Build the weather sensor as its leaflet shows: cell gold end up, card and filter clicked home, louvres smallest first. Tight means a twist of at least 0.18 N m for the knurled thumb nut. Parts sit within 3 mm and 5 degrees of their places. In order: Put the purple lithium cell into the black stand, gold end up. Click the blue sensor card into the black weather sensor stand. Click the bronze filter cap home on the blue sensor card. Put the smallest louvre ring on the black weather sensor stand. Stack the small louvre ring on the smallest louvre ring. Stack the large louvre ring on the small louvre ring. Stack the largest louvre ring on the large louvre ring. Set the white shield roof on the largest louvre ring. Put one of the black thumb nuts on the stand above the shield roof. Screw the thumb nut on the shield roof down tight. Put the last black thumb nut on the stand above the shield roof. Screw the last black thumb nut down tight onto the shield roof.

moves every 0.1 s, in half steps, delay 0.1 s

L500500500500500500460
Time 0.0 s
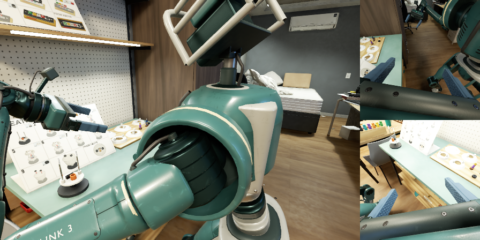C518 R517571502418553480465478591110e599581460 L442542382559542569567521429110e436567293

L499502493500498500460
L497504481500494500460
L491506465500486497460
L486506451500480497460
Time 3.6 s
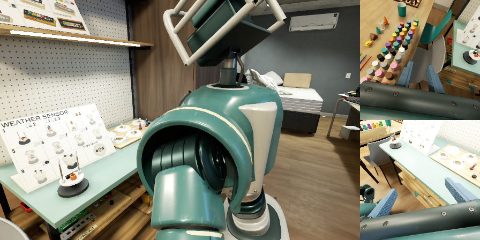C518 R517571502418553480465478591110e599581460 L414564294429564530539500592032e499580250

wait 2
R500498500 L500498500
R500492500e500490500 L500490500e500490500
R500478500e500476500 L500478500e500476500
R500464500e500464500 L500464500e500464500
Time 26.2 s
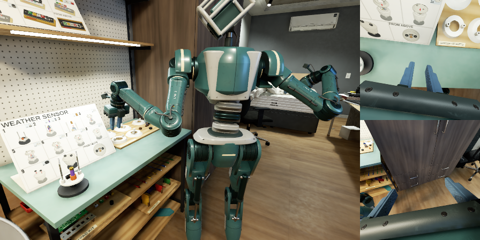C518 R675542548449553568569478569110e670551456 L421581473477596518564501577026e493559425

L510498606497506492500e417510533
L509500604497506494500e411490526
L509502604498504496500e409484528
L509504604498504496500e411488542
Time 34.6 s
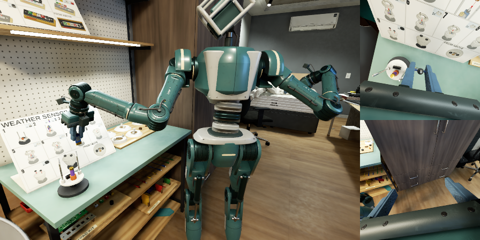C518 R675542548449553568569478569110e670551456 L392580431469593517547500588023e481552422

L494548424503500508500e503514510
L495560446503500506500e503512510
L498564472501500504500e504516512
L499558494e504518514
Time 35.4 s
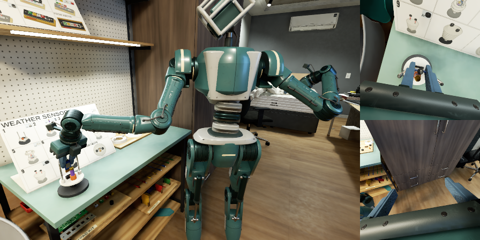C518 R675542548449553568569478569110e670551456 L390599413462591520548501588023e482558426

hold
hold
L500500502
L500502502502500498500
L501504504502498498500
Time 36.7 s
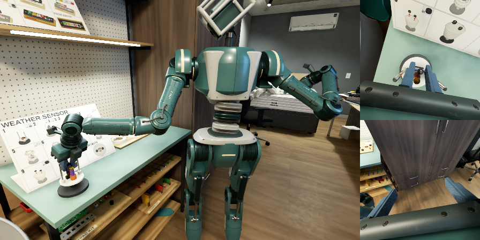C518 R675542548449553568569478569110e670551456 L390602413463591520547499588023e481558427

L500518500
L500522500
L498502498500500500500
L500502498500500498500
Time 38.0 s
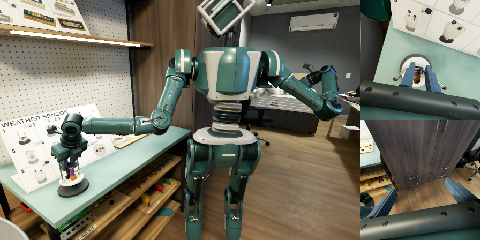C518 R675542548449553568569478569110e670551456 L391602413463591521547499588023e481558426

hold
L500500498
hold
hold
L500496500
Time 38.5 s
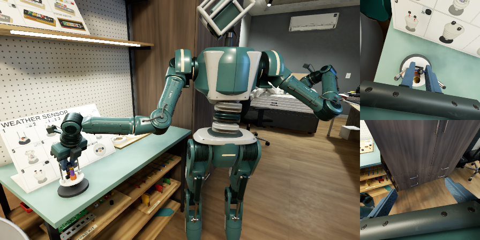C518 R675542548449553568569478569110e670551456 L390601413463591521547499588023e481558426

L500494498498500502500
L500496498
hold
hold
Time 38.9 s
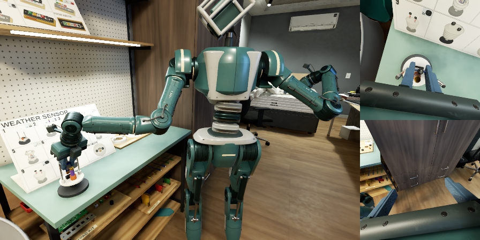C518 R675542548449553568569478569110e670551456 L390601413462590520547500588023e482558426

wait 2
L498504502
hold
L500504500
L500506500
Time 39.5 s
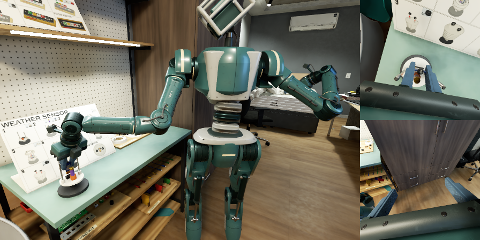C518 R675542548449553568569478569110e670551456 L390601413462590520547500588023e482558426

L502510500
L500512500
L500512500
L500512502
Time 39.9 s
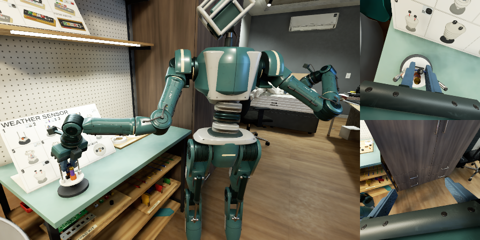C518 R675542548449553568569478569110e670551456 L390603413462590520547500588023e482558426

L500514502
L500518502
L500520502
L500522502
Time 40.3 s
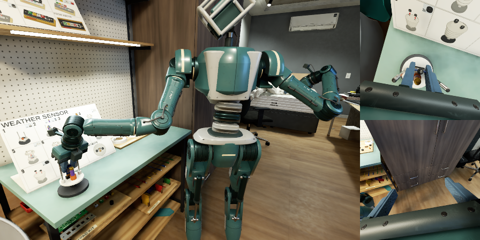C518 R675542548449553568569478569110e670551456 L390604413462590520547501588023e482558426

L500522502
L500524502
L498502500500500500500
hold
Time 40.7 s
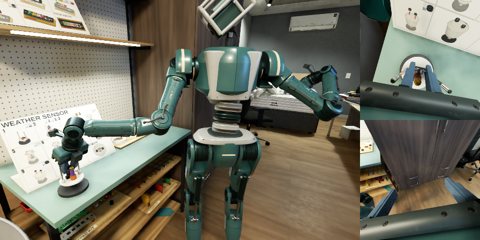C518 R676542548449553568569479569110e670551456 L390605413461590520547501588023e482559427

hold
L498502500500500500500
hold
hold
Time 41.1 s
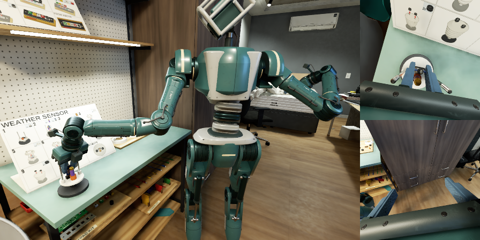C518 R675542548449553568569478569110e670551456 L390605413462590520547501588023e482559426

hold
L500500502
L500498502
hold
L500496500
hold
L500494500
hold
L500492502
L500498500
hold
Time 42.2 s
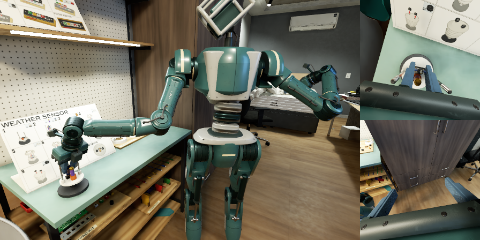C518 R675542548449553568569478569110e670551456 L390605413462590520547501588023e482558426

hold
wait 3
L500500500500500500510
L500500500500498500506
hold
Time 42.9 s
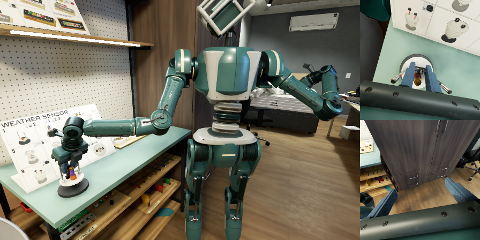C518 R675542548449553568569478569110e670551456 L390605413462590520547501588023e482558426

hold
hold
hold
L506488497
L511472495
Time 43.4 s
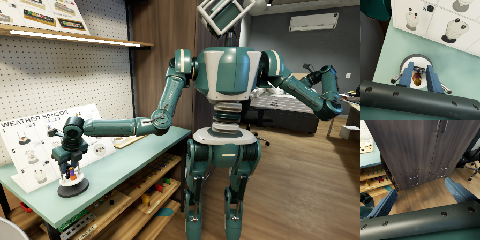C518 R675542548449553568569478569110e670551456 L390605413462590519546501589029e482558426

L519454490
L527440489
L535424491502504500500e527480478
L543418503500508498500e530480480
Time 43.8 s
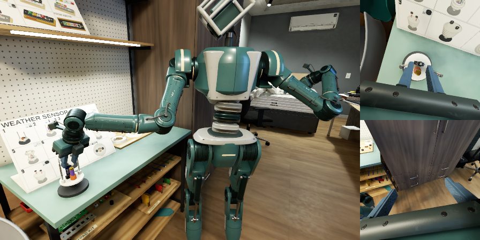C518 R675542548449553568569478569110e670551456 L394595411462590519546501589029e486555423

L548434540498516496500e533488488
L548458578497524494500e532500496
L545480599499528494500e527510503
L542492606499528494500e521514507
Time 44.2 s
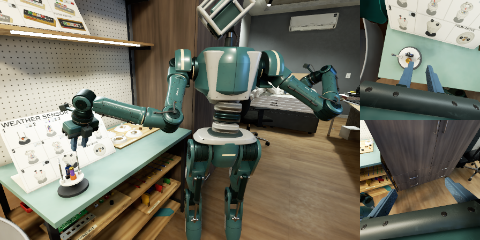C518 R675542548449553568569478569110e670551456 L404581419466591522556501583029e493553420

L540498606499526496500e516516512
L538502608499526496500e512518515
L536506608500526498500e506520515
L534508609500524500500e504522518
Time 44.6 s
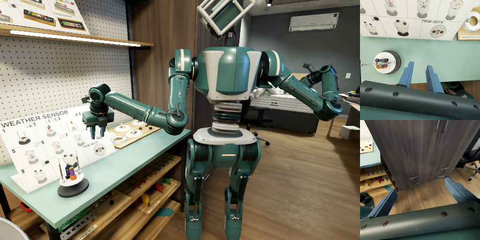C518 R675542548449553568569478569110e670551456 L413580442473593526571500570029e497556422

L534510609502522500500e501524520
L532512609504520499500e495526521
L532514607504520499500e491526523
L532514605502520502500e489526526
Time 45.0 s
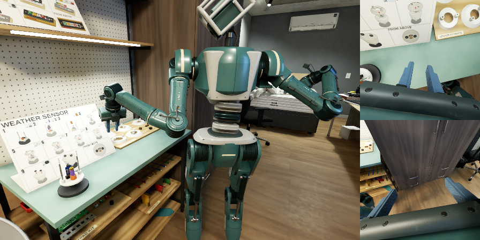C518 R675542548449553568569478569110e670551456 L421582465478593531582500557029e498562426

L530516607504520501500e487526528
L530516607504518501500e484528530
L530516607504518501500e482530533
L530518605506518503500e481530537
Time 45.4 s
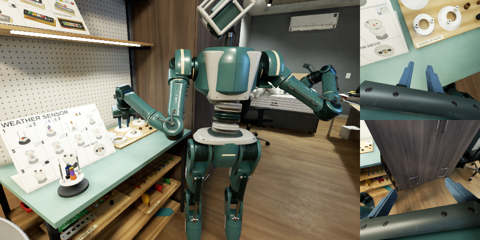C518 R675542548449553568569478569110e670551456 L428585489482592536589500545029e494567432

L530518605508516503500e481528541
L530518605508516501500e479528543
L530520605508516503500e480526547
L528520605508516503500e482526551
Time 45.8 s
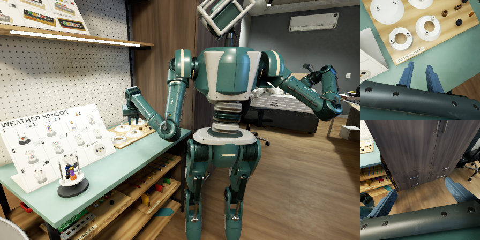C518 R675542548449553568569478569110e670551456 L434589512485589543594500533029e490574441

L530520605510514503500e485526554
L530520605512514502500e489524554
L530520605512514502500e493522555
L530520605514514502500e497520557
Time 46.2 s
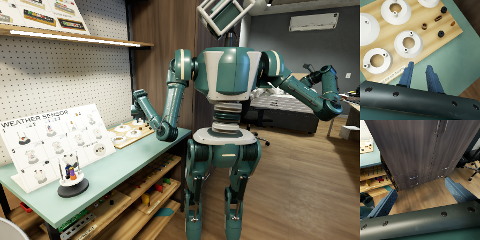C518 R675542548449553568569478569110e670551456 L441594535489585551598500522029e487580453

L530522607516512502500e503520556
L530524607517512504500e505518556
L530524605519512504500e509514553
L529524603520512501500e513512553
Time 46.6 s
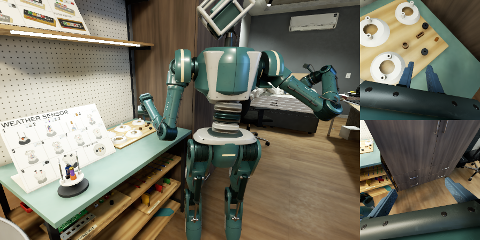C518 R675542548449553568569478569110e670551456 L448599559492579561599500512029e486584466

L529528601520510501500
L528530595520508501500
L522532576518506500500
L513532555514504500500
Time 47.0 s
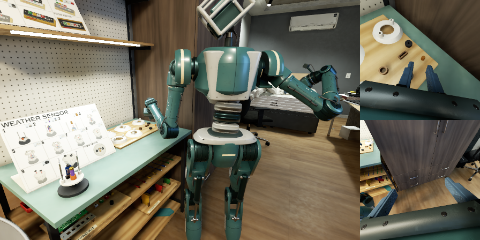C518 R675542548449553568569478569110e670551456 L454604582497569572600500504029e489586477

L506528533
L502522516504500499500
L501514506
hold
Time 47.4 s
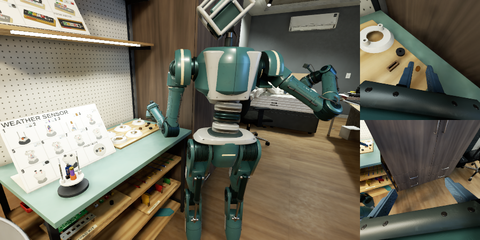C518 R675542548449553568569478569110e670551456 L456610590498564577600500502029e490586481

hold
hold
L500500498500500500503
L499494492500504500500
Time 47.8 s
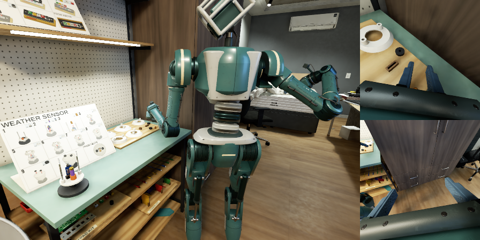C518 R675542548449553568569478569110e670551456 L456611590498564577600500502029e490586481

L496486486500510500500
L495476478500518500500e470494484
L494472470500524500500
L496480468498528500500
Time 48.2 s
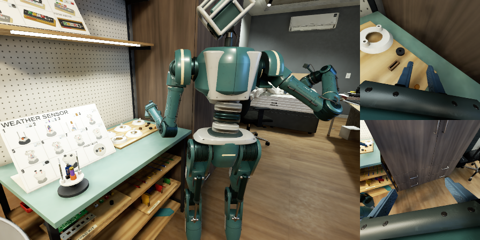C518 R675542548449553568569478569110e670551456 L456608587504564577600500495032e486586479

L498490472498532500500
L502508482500528498500
L503524492500520498500
L504530499500512500500
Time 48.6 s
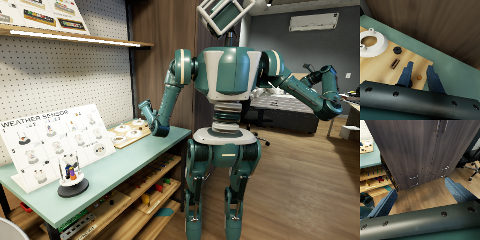C518 R675542548449553568569478569110e670551456 L455606582520564574596500474032e476583474

L503524506
L501512504
L500504502
hold
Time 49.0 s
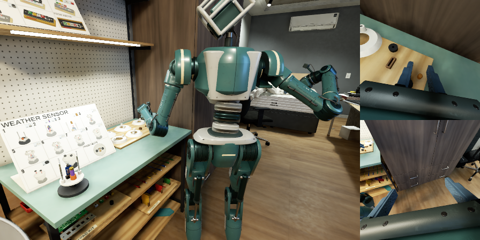C518 R675542548449553568569478569110e670551456 L456611582524564573595500468032e475582475

hold
L499490496
L501480492500502500500
L500472482
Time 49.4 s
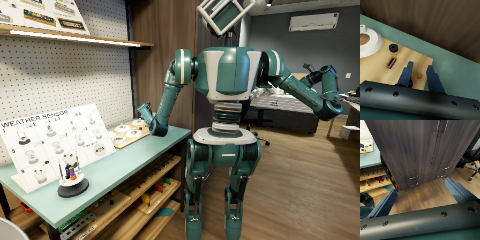C518 R675542548449553568569478569110e670551456 L456609582524564573595500469032e475582474

L499474476
L501498480
L505524489e515504492
L504528498
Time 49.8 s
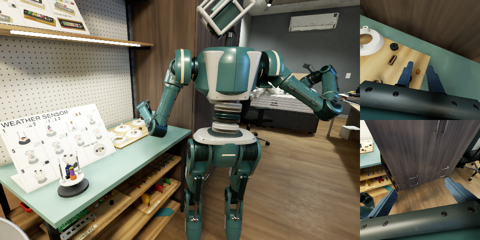C518 R675542548449553568569478569110e670551456 L456607577525564572595500468032e474581471

L502518502
L501510504
L500504502
hold
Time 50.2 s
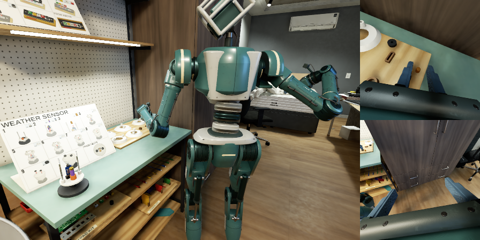C518 R675542548449553568569478569110e670551456 L456611578525564572595500468032e476582471

hold
L500510502
L503520506
L503530510500498500500
L503534510
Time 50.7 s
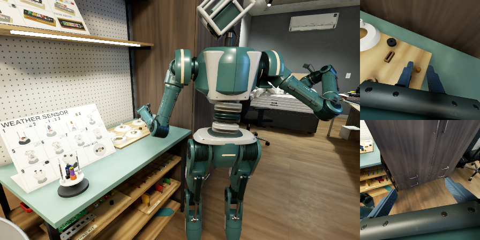C518 R675542548449553568569478569110e670551456 L457613578525564572595500468032e476582471

L505526507
L503516506
hold
hold
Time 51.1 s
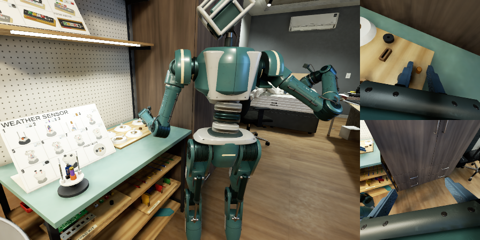C518 R675542548449553568569478569110e670551456 L458619580524564573595500469032e477583473

hold
L500500500500500500468
hold
hold
hold
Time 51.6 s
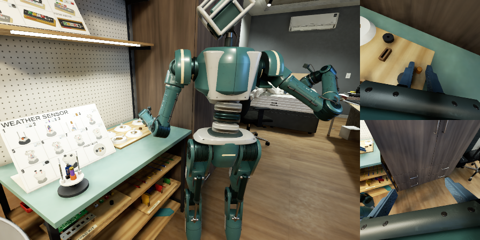C518 R675542548449553568569478569110e670551456 L458619580524564573595500469022e477583473

hold
hold
hold
hold
L498486498
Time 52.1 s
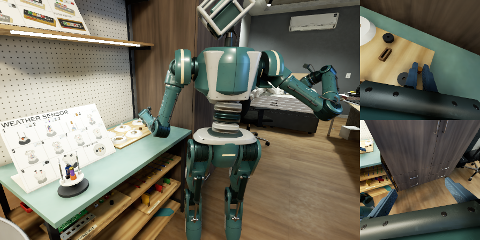C518 R675542548449553568569478569110e670551456 L458619580524564573595500469012e477583473

L495472493500498500500
L489464473500494500500e505498477
L480462452500490500500
L471460431500484500500
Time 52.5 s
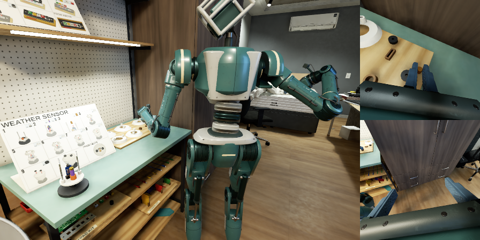C518 R675542548449553568569478569110e670551456 L456613576522564573596500472012e478583470

L463462416500480500500
L460466408502480498500e527482428
L458468407502480500500e534480431
L456472407502478500500
